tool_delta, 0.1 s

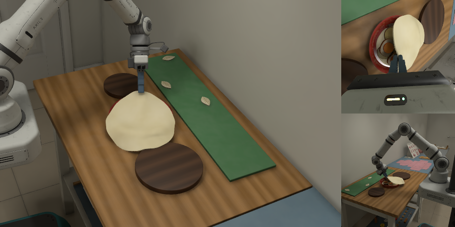R -53 1018 1417, 5 85 -53, 8 -53 -84, 2. Base. Camera 1125, 3 62 78, 100 -5 0

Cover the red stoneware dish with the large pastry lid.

R500479501488501500502 B500500500
